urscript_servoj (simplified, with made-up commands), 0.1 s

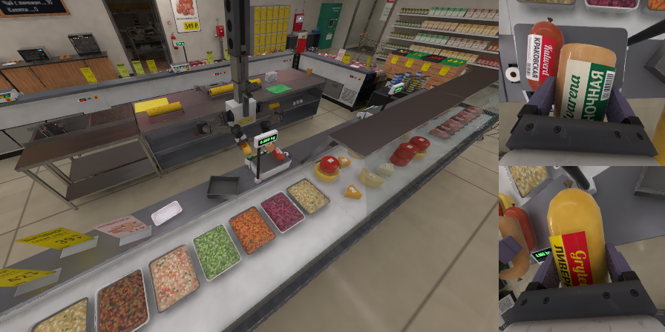R joints 116 59 -103 107 -85 69 62, 556 -288 289, 43 22 -88, -16 -94 -31, 71. L joints 98 1 -80 68 -107 88 56, 629 -89 284, 42 -8 -90, -18 -98 0, 80. Torso joints 352. Base. Camera 1607 -901 1257, -60 38 -71, 53 85 0
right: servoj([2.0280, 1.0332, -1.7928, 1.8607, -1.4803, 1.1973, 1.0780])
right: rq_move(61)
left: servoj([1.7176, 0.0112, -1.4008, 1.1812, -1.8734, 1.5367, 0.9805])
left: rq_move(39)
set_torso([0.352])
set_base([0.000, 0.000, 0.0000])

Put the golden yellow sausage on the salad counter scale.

right: servoj([2.0306, 1.0329, -1.7898, 1.8563, -1.4761, 1.1997, 1.0738])
right: rq_move(86)
left: servoj([1.7170, -0.1687, -1.4138, 0.8763, -1.8895, 1.4683, 0.8665])
left: rq_move(66)
set_base([0.000, 0.000, -0.0002])
